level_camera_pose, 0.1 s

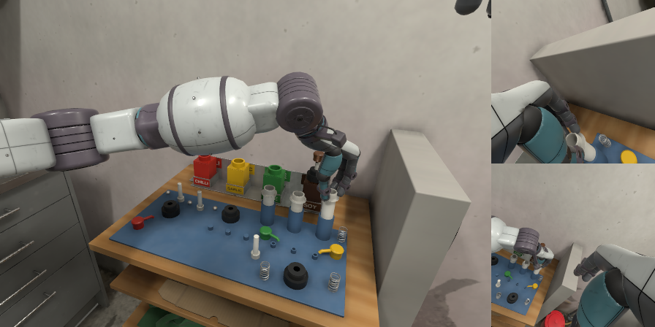R 174 -37 209, 0 100 0, 46 0 89, 119, tips 21 -14 152, 30 130 154, 6 130 155. L 212 326 527, 4 100 3, -83 5 -55, 22, tips 21 -35 153, 30 -76 155, 6 -79 155. Camera 472, 1 44 90, 100 -2 0
R544491302500600500546500589119t500500500i500500500m500500500 L553581382504600503417505445022t500500500i500500500m500500500

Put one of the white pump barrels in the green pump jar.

L552570384504600503417505445007t501490498i500505499m500505498
